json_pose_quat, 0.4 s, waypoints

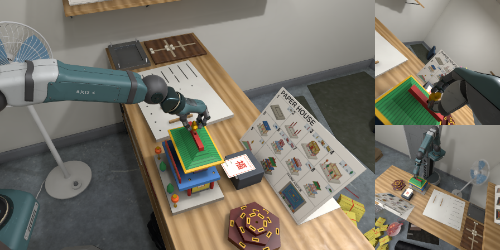R 272 -611 291, 3 -7 -100, 30 -95 8, 17, tips 15 29 124, 24 61 126, 7 62 125. Base. Camera -341 -527 928, 69 -7 -72, -9 -100 1
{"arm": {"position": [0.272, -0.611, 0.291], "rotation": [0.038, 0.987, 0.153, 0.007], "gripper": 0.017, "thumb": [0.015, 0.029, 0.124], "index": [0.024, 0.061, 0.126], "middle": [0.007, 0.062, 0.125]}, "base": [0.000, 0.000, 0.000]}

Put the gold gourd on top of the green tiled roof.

{"arm": {"position": [0.270, -0.612, 0.290], "rotation": [0.039, 0.988, 0.150, 0.008], "gripper": 0.002, "thumb": [0.015, 0.034, 0.123], "index": [0.024, 0.058, 0.125], "middle": [0.007, 0.060, 0.125]}}
